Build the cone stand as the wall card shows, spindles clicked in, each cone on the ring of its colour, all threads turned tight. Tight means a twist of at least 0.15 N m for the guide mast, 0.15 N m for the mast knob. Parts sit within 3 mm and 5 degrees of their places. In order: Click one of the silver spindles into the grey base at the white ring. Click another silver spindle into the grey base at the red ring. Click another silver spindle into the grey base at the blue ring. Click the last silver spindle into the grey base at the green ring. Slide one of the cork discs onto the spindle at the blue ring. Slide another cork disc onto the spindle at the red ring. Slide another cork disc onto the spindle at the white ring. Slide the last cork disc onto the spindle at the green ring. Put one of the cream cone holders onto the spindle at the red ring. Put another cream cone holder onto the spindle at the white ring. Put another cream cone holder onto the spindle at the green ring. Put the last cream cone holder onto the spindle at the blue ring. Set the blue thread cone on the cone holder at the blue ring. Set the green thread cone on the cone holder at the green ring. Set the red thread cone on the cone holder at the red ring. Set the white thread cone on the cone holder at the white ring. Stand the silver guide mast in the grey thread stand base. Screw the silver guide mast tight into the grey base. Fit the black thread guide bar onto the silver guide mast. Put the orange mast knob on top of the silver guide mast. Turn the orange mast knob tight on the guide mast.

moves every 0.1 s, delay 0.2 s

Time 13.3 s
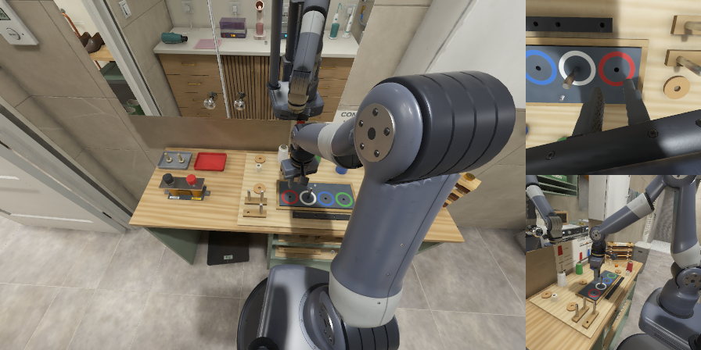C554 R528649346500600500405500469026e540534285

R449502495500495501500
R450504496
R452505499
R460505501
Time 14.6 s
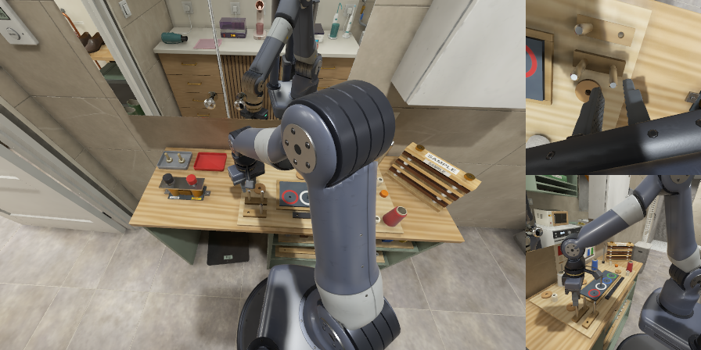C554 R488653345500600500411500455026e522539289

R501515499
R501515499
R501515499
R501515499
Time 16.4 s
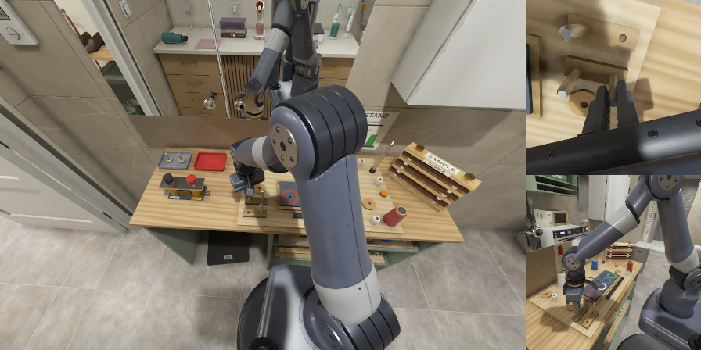C554 R488663345500600500411500454011e519543295

R510468507
R521483513
R534492512
R543496507
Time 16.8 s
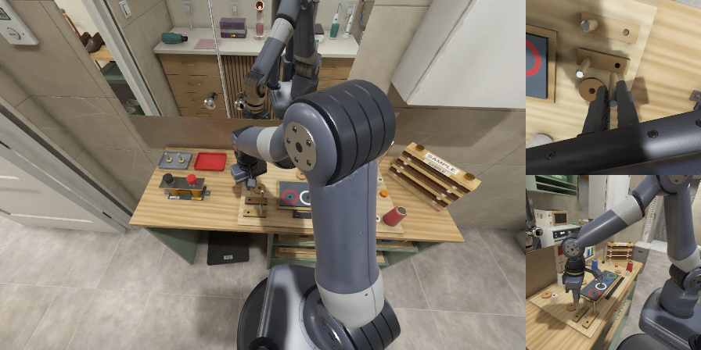C554 R493652348500600500411500454011e524539291

R546502500
R546507496
R545509496
R545511497
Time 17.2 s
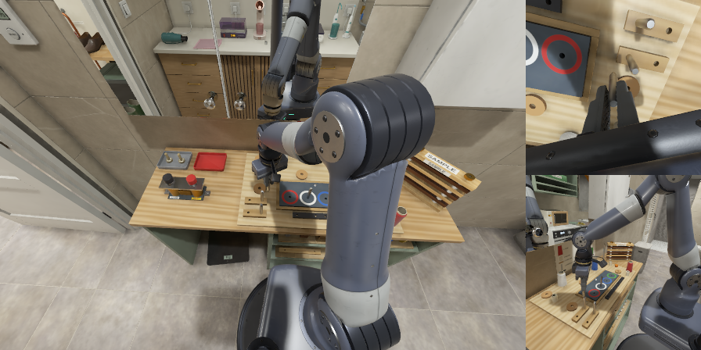C554 R512652349500600500411500455011e532537290

R537510498
R528507499
R516504499
hold
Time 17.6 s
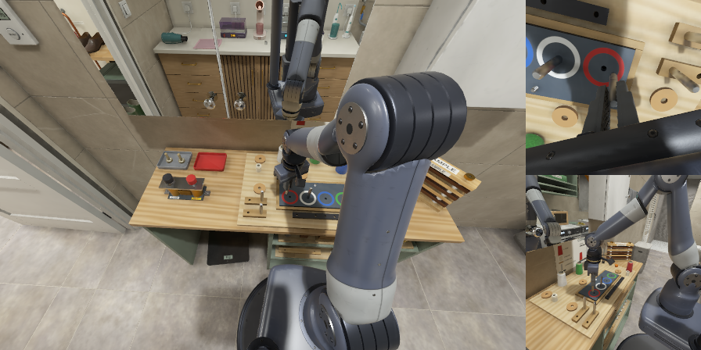C554 R527656349500600500411500454011e537537291

hold
hold
R500503499
R500507499
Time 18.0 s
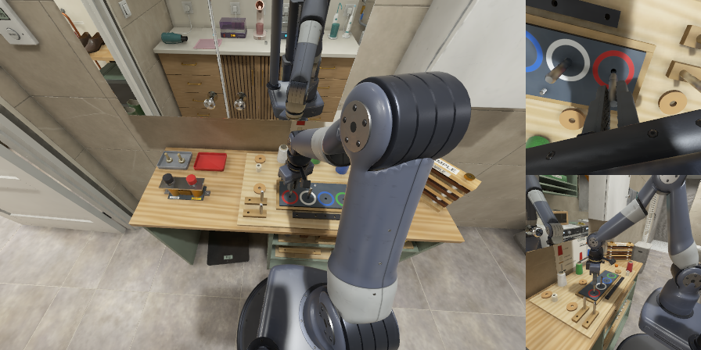C554 R529657349500600500411500454011e539537292

R501509499
R501507499
R501504499
R500502500
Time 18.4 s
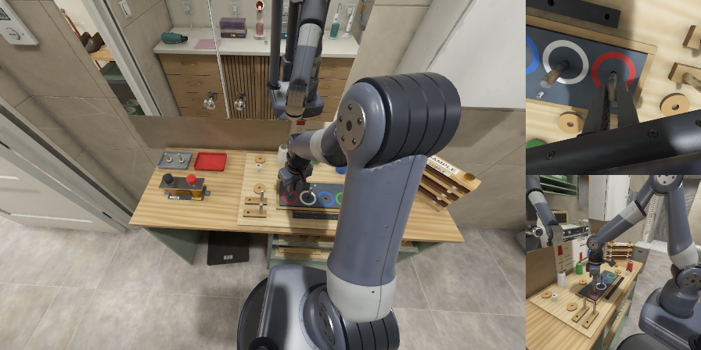C554 R529661348500600500411500454011e539538294

hold
hold
hold
R501504499
R501509499
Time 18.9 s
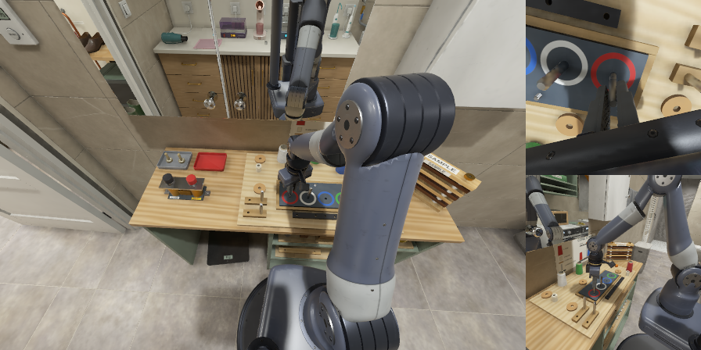C554 R529661349500600500411500454011e538539295

R501512499
R501515499
R501516499
R501515499
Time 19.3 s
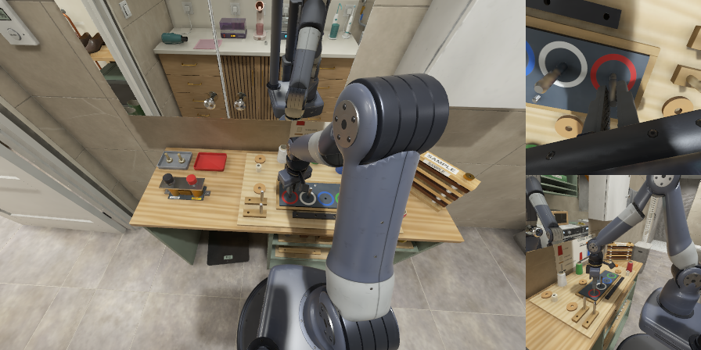C554 R529663349500600500411500454011e538539296

R501508499
R501501499499500500511
R501500499
hold
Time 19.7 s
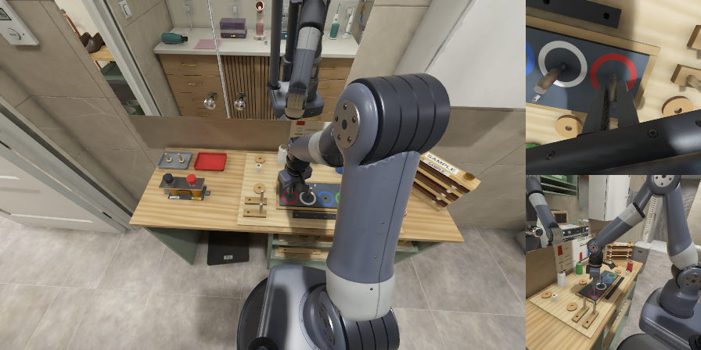C554 R529663349500600500411500454016e538539296

hold
hold
hold
R500487499500498500500
R498475499500496500504
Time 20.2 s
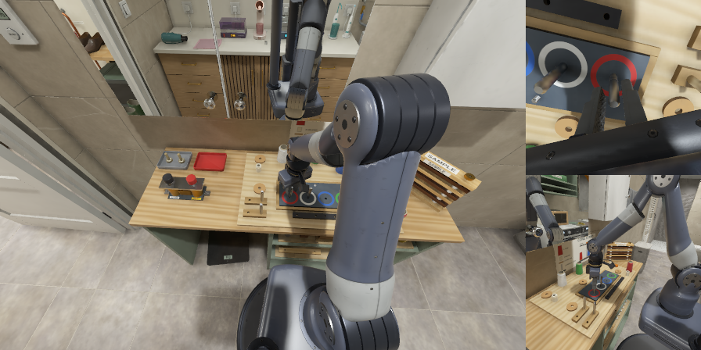C554 R529663349500600500411500454022e538539296

R491471498501492500500
R482473496501486500500
R471481491500481500500
R463490488500478500500
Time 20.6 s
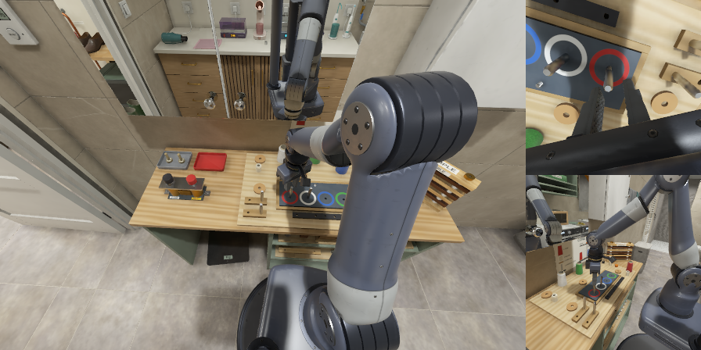C554 R525652348500600501418500443026e538535288

R458498492500477500500
R459503497500480501500
R466507499499486501500
R476507498500492501500
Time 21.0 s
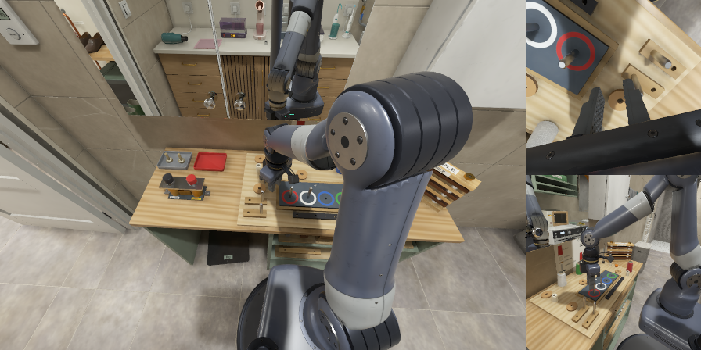C554 R510650345500600501437501422026e533534285

R487505498
hold
hold
R502499499500500500500
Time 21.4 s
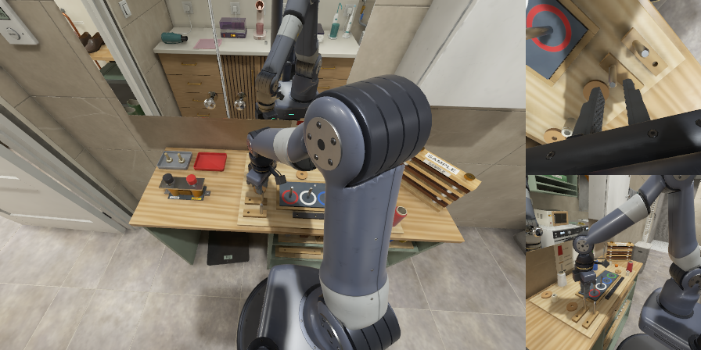C554 R501652344500600500446500416026e528537288

R501500499
R501505500
R501511501
R502515500
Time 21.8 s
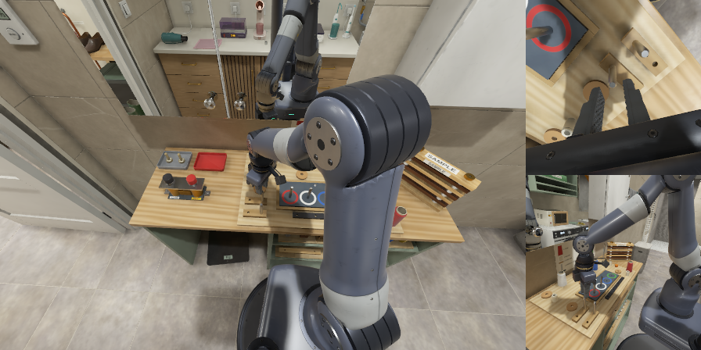C554 R501653344500600500446500416026e528537288

R501516500
R501516499
R501515499
R501510499
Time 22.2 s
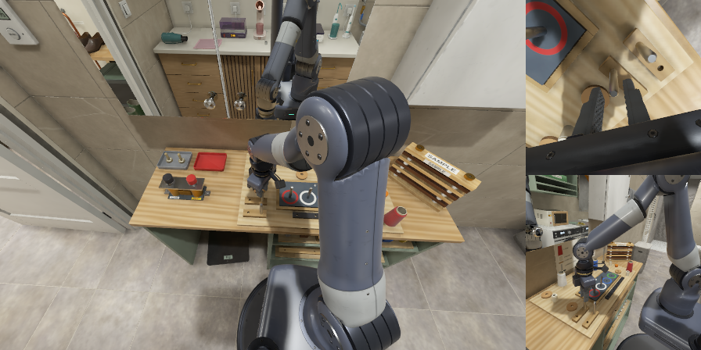C554 R501660344500600500446500416026e526540292

R501505499
R501501499500500500500
hold
R500499500500500500474
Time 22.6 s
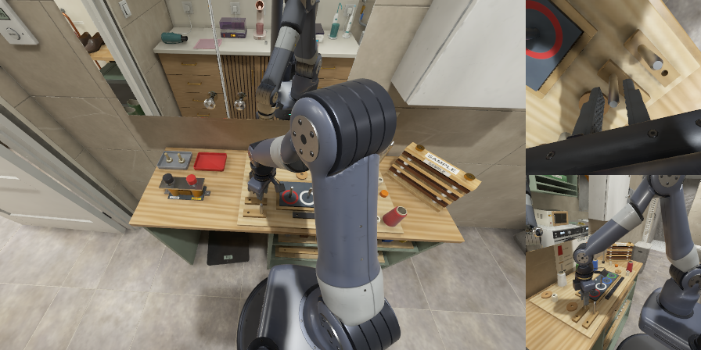C554 R501664344500600500446500416026e525541294

hold
hold
hold
hold
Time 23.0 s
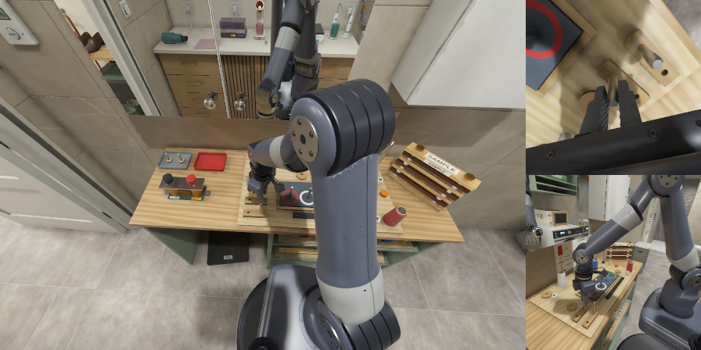C554 R501663344500600500446500416012e525541294

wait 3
R501480499
R503462499
R514463497
R527476495
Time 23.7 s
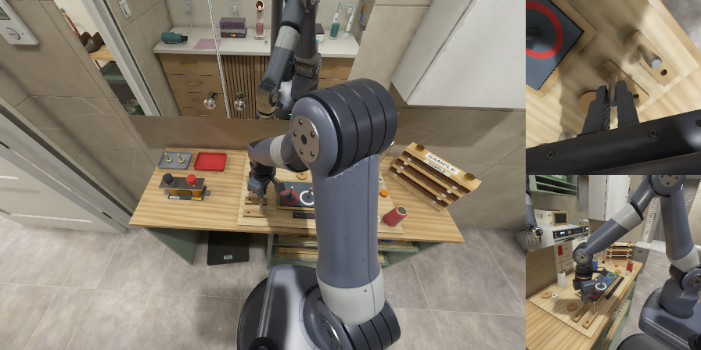C554 R501661344500600500446500416011e526540292

R539487494
R547494493
R549499492
R549502491
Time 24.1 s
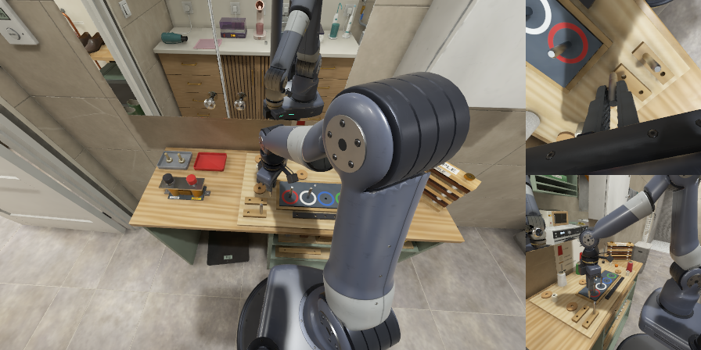C554 R514649343500600500446500416011e536533283

R549505491
R549508493
R549509499
R548509507
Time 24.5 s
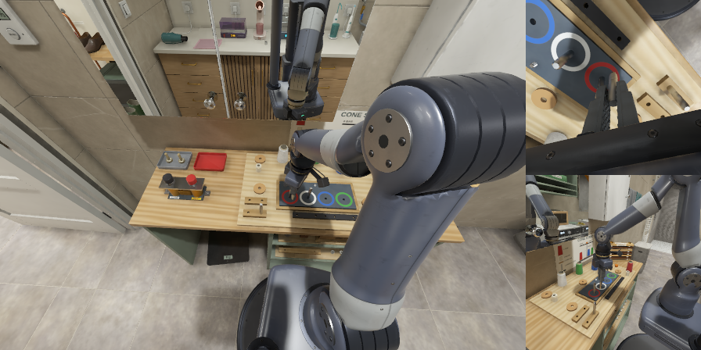C554 R532650340499600500446500416011e542532281

R546510512
R543510515
R537508514
R528506511
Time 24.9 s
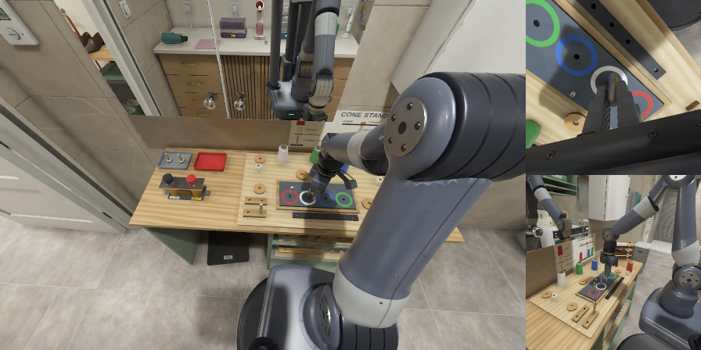C554 R553654342499600500446499416011e549533285

R515503506
hold
hold
hold
